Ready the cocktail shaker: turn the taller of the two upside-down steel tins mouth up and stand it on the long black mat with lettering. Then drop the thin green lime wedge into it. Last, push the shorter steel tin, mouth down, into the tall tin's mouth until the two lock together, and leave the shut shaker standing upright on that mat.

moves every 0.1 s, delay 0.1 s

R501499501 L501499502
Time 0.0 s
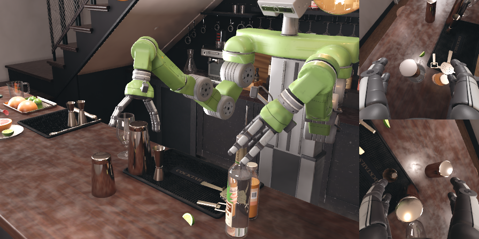C520 R463610532487593466407477472126t518426647i518574647m482574647r482426647e518595598 L541597461438578512531510595126t518574647i518426647m482426647r482574647e608588514

R503495499499499502500t500506500i500494500m500494500r500506500
R507489496499498506500t500512500i500489500m500489500r500511500
R512479492498496513500t500511500i500489500m500489500r500511500
R516469489497493519500t500509499i500490499m500490499r500510499
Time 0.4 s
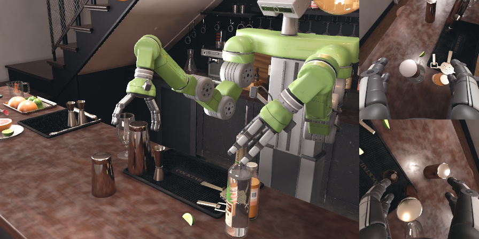C520 R465607530482592465409471471114t518435647i518565647m482565647r482435647e519595597 L541597461438578512531510595126t518574647i518426647m482426647r482574647e608588514

R515466489497491524500t500506500i500491500m500491500r500509500
R511467492497490527500t500505500i500496500m500496500r500504500
R506473497499490527500t500501500i500498500m500498500r500502500
R501479502501491527500t500506501i500482500m500482500r500518500
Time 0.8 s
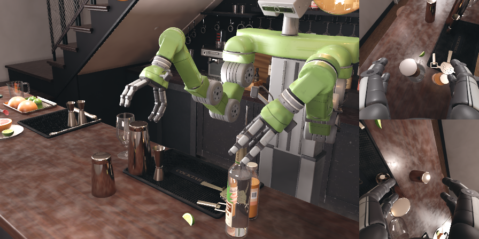C520 R469593525457579457430440462097t518443647i518556647m482556647r482444647e528598596 L541597461438578512531510595126t518574647i518426647m482426647r482574647e608588514

R497485506503492527500t500498500i500498500m500498500r500502500
R495489510504492527500t500501500i500499500m500499500r500501500
R495492514505492527500t500500499i500507499m500507499r500493499
R495495518506492527500
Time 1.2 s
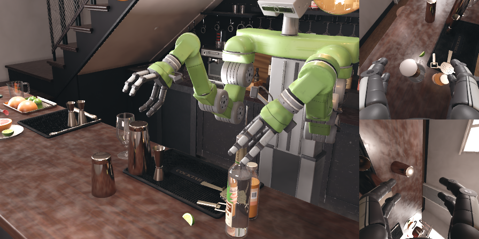C520 R467586528435559453463421451091t518444647i518551647m482551647r482449647e534608597 L541597461438578512531510595126t518574647i518426647m482426647r482574647e608588514

R497498521508493527500t500501500
R500500524509494527500i500501500m500501500r500499500
R503503526511494526500
R505505529512495526500
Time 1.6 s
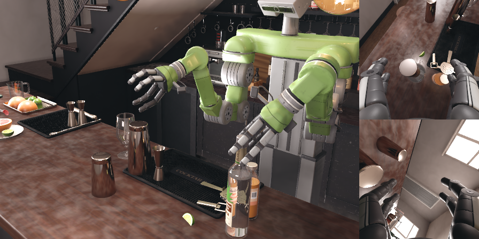C520 R466585536421536451502421439092t518446647i518554646m482554646r482446646e540622605 L541597461438578512531510595126t518574647i518426647m482426647r482574647e608588514

R507510530513495525500
R510516530514495524500
R513524528515495524500
R516533526516494524500
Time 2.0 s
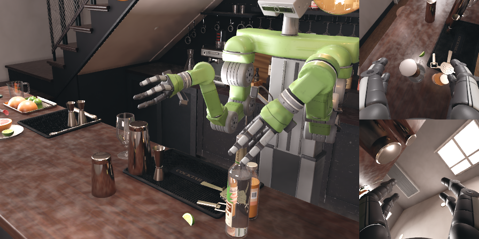C520 R470589548416516449533441427092t518446647i518554646m482554646r482446646e548637619 L541597461438578512531510595126t518574647i518426647m482426647r482574647e608588514

R518542522517494522500
R519552518517494520500
R519558514516493518500
R517560511516493515500
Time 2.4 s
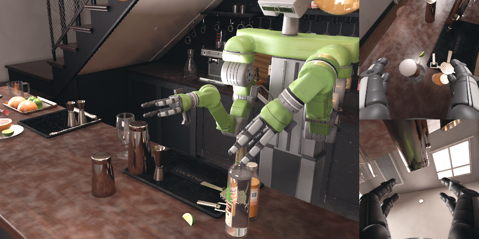C520 R478607557418503443555474420092t518446647i518554646m482554646r482446646e562652640 L541597461438578512531510595126t518574647i518426647m482426647r482574647e608588514

R513555507514494512500
R508545503510495510500
R501529498506496506500
R495513495
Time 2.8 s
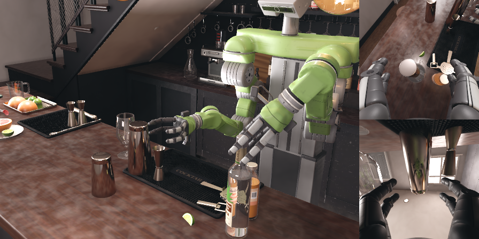C520 R483628558423500436564498423092t518446647i518554646m482554646r482446646e574657655 L541597461438578512531510595126t518574647i518426647m482426647r482574647e608588514

R493503495
R497499498500500500500
hold
R501499502 L501499502
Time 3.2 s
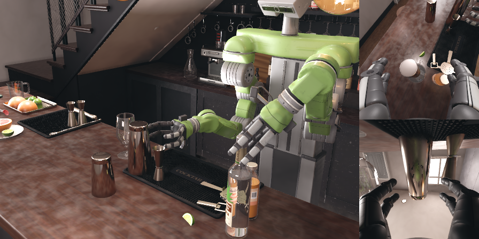C520 R481630556424500436564500424092t518446647i518554646m482554646r482446646e573657654 L541597461438578512531510595126t518574647i518426647m482426647r482574647e608588514

Rt500501500i500499500m500499500r500501500
R498500500t500504500i500495501m500495501r500505501
R494500497t500508500i500489501m500489501r500511501
R488500493t500502500i500496500m500496500r500504500
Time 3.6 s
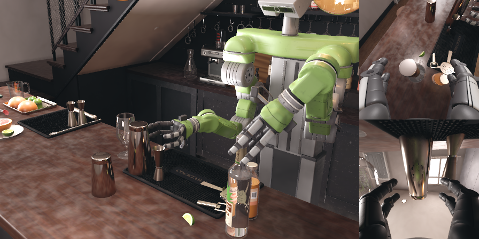C520 R480630556424500436564500424087t518448647i518551647m482551647r482449647e573657654 L541597461438578512531510595126t518574647i518426647m482426647r482574647e608588514

R482500488t500498500i500503500m500503500r500497500
R478500485
R477500484
R479499485
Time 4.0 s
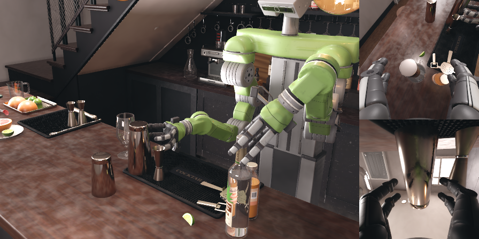C520 R472630550424500436564500424088t518448647i518551647m482551647r482449647e568658647 L541597461438578512531510595126t518574647i518426647m482426647r482574647e608588514

R483499487
R489499491
R494500495
R497500498
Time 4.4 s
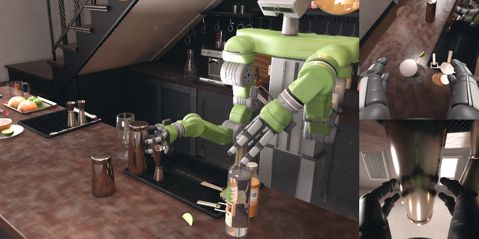C520 R465630545424500436564500424088t518448647i518552647m482552647r482448647e562659639 L541597461438578512531510595126t518574647i518426647m482426647r482574647e608588514

hold
hold
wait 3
R501498503
hold
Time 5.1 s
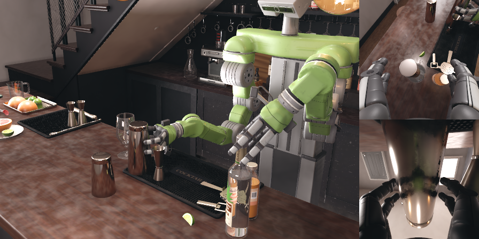C520 R465630544424500436564500424088t518448647i518552647m482552647r482448647e561659638 L541597461438578512531510595126t518574647i518426647m482426647r482574647e608588514

hold
hold
Rt500505500i500498500m500498500r500502500
Rt500507500i500496500m500497500r500503500
Rr500504500
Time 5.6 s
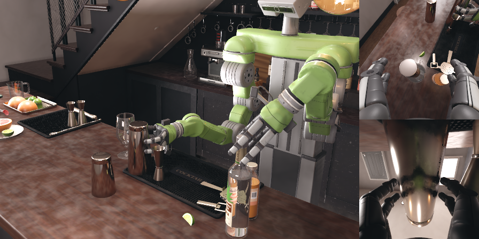C520 R465630545424500436564500424087t518449647i518552647m482552647r482448647e561659639 L541597461438578512531510595126t518574647i518426647m482426647r482574647e608588514

Rt500502500i500496500m500496500r500504500
Ri500496500r500504500
Ri500496500m500496500r500504500
Rt500501500i500496500m500496500r500504500
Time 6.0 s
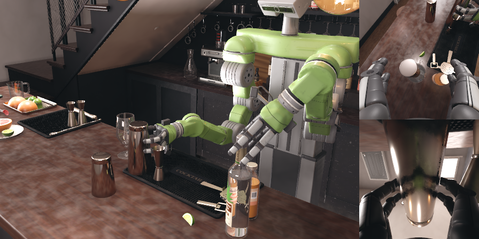C520 R465630545424500436564500424077t518454647i518547647m482547647r482453647e561659639 L541597461438578512531510595126t518574647i518426647m482426647r482574647e608588514

Rt500502500i500496500m500496500r500504500
Rt500503500i500496500m500496500r500504500
Rt500503500i500500499m500496500r500504500
Rt500499500m500496500r500505500
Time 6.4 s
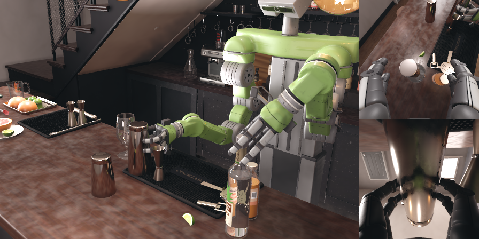C520 R465630545424500436564500424073t518455647i518544647m482543647r482457647e561659639 L541597461438578512531510595126t518574647i518426647m482426647r482574647e608588514

Rm500495500r500500499
Rt500500499i500499500m500500499r500500499
Rt500511499i500485499m500486498r500514498
Rt500520497i500472495m500473494r500528494
Rt500526496i500464492m500465491r500536491
hold
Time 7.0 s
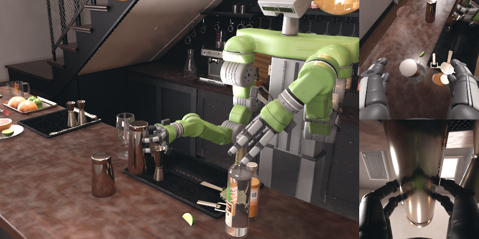C520 R465630545424500436564500424069t518457646i518542646m482539646r482460646e561659639 L541597461438578512531510595126t518574647i518426647m482426647r482574647e608588514

hold
R501493501
R501484501501500501500
R501469503506501507500
R503460503512501513500e490497489 Le499499499
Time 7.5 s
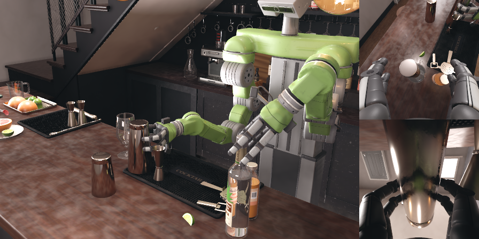C520 R465627545424500436564501424068t518458646i518542646m482539646r482461646e560658638 L541597461438578512531510595126t518574647i518426647m482426647r482574647e608588514

R507460499517500518500
R511465494521499522500
R512471492523499523500
R513477491523500523500
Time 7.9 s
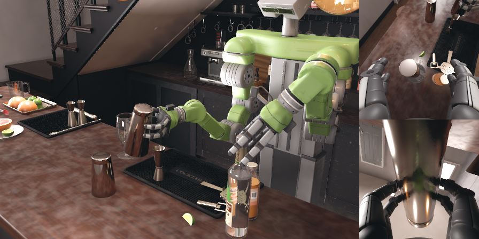C520 R467612544424497435560534428068t518458646i518542646m482539646r482461646e557656634 L541597461438578512531510595126t518574647i518426647m482426647r482574647e608588514

R512481494524501523500
R510484496524501522500
R508487500524502522500
R507490503524503522500
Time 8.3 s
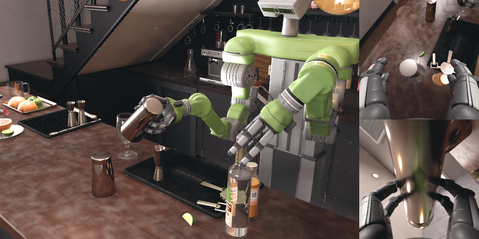C520 R472604540425495434541574447068t518458646i518542646m482539646r482461646e556652632 L541597461438578512531510595126t518574647i518426647m482426647r482574647e608588514

R505495505525503521500
R505496506525504521500
R503499509525505521500
R502501511525505520500
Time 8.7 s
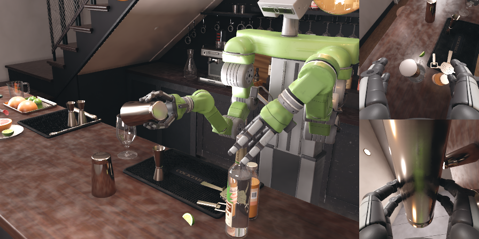C520 R474601541423495436512597477068t518458646i518542646m482539646r482461646e558650633 L541597461438578512531510595126t518574647i518426647m482426647r482574647e608588514

R499505514526505520500e507494511
R498509515526505519500
R497512517526506519500
R497515518527506518500
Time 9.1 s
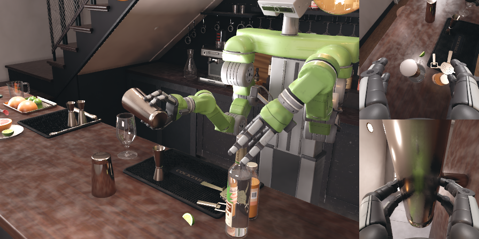C520 R474603546420495440483597516068t518458646i518542646m482539646r482461646e561648638 L541597461438578512531510595126t518574647i518426647m482426647r482574647e608587514

R496516517527506518500
R496519516527505518500
R498523513527505517500e507504511
R499524511528504516500e506505509
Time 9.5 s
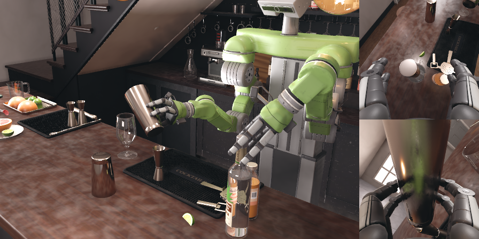C520 R472611553416496445462576553068t518458646i518542646m482539646r482461646e565648644 L541597461438578512531510595126t518574647i518426647m482426647r482574647e608588514

R500527507528503516500
R501529503528502516500
R503533498528501516500
R503533495526500515500
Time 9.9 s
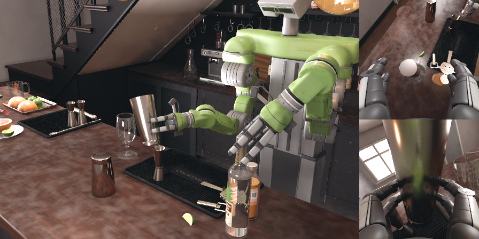C520 R472623556415498448451537579068t518458646i518542646m482539646r482461646e568649648 L541597461438578512531510595126t518574647i518426647m482426647r482574647e608588514

R503532494520499511500
R503527494513499507500
R502520497507500504500
R501512500502500501500
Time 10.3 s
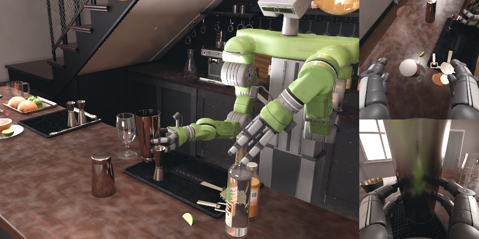C520 R473636553415500447447502585068t518458646i518542646m482539646r482461646e569651649 L541597461438578512531510595126t518574647i518426647m482426647r482574647e608588514

R501504501
hold
R501499501500500500500
hold
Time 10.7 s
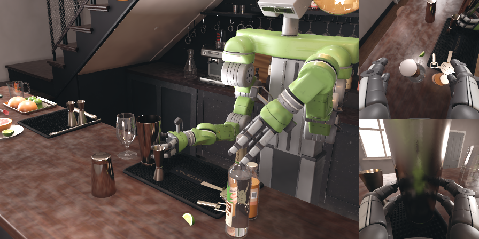C520 R473640553415500447447500585068t518458646i518542646m482539646r482461646e569653649 L541597461438578512531510595126t518574647i518426647m482426647r482574647e608588514

hold
R500501502
R500504502
R501505501
R501505501
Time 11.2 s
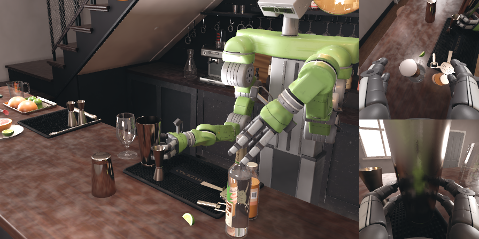C520 R473641553415500447447500585068t518458646i518542646m482539646r482461646e569653650 L541597461438578512531510595126t518574647i518426647m482426647r482574647e608588514

R501506501
R500499501
hold
R500499501
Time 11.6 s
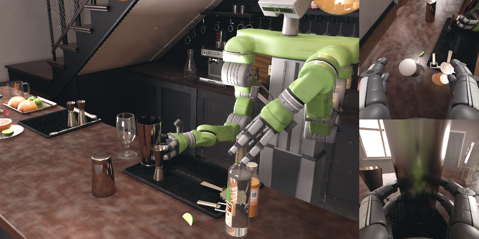C520 R473641553415500447447500585068t518458646i518542646m482539646r482461646e569653649 L541597461438578512531510595126t518574647i518426647m482426647r482574647e608588514

hold
hold
hold
R500500501t500518497i500473495m500474495r500526495
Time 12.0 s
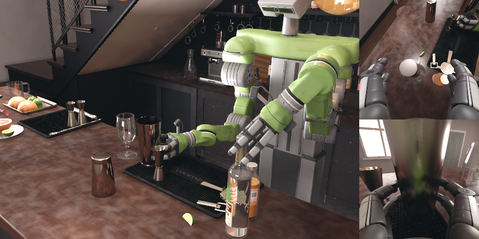C520 R473641553415500447447500585068t518458646i518542646m482539646r482461646e569653650 L541597461438578512531510595126t518574647i518426647m482426647r482574647e608588514

R500501501t500506499i500491499m500491499r500509499
R501501502t500499500i500501500m500501500r500499500
Rt500499500i500501500m500501500r500499500
R502500502t500499500i500501500m500501500r500499500
R503499503t500498500i500502500m500502500r500499500
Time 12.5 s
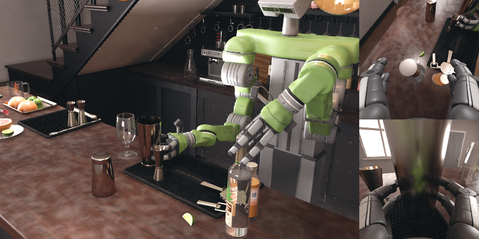C520 R473641553415500447447500585073t518456646i518544646m482541646r482459646e569653650 L541597461438578512531510595126t518574647i518426647m482426647r482574647e608588514

R506498505t500495500i500505500m500507500r500493500
R510496507t500489500i500511500m500513500r500486500
R517494512t500492500i500509500
R523493516i500505500r500493500
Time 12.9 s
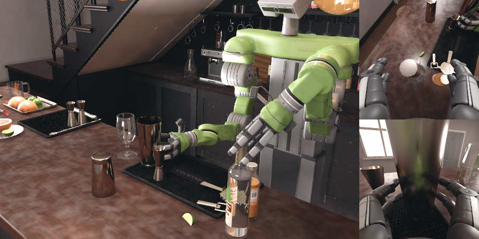C520 R475641554415500447447500585084t518450646i518549646m482548647r482452647e570653652 L541597461438578512531510595126t518574647i518426647m482426647r482574647e608588514

R525493517m500502500
R523493515
R516494511
R510497507
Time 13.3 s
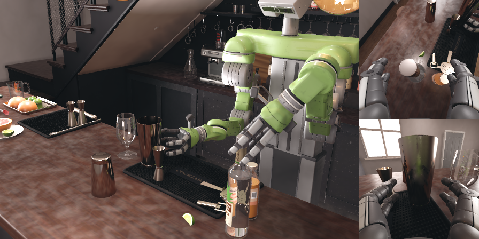C520 R485638561415500447447500585093t518446646i518554646m482555647r482445647e574651661 L541597461438578512531510595126t518574647i518426647m482426647r482574647e608588514

hold
R502499502
hold
hold
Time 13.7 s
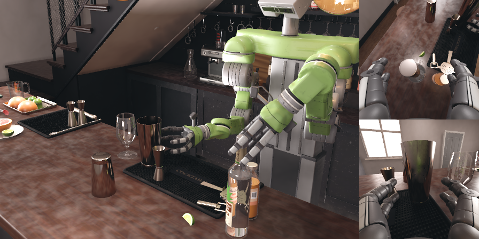C520 R488637562415500447447500585093t518446646i518554646m482555647r482445647e574650664 L541597461438578512531510595126t518574647i518426647m482426647r482574647e608588514

R507498498499498503500t500504500i500497500m500497500r500503500
R514497494498495506500t500510500i500491500m500492500r500509500
R524495487496490511500t500512500i500487500m500488500r500512500
R531492480495485515500i500487500m500488500r500512500
